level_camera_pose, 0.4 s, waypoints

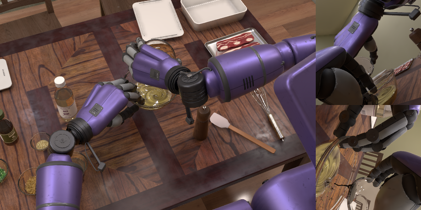R 0 1134 1057, 14 47 87, -99 0 16, 126, tips 27 6 218, 37 158 219, 7 160 219, -22 155 213, -46 151 192. L -76 1219 915, 47 67 57, -43 74 -52, 2, tips 26 -66 217, 37 -97 220, 7 -92 218, -22 -103 213, -48 -92 191. Camera 1306, 0 80 60, 100 0 0
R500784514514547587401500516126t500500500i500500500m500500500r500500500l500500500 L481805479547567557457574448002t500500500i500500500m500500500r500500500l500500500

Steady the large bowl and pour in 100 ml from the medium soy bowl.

R500785516513561578401500516111t499517501i500490500m500494500l499506498 L481805479547567558458574448000t500491498i499508497m500503498r500501499
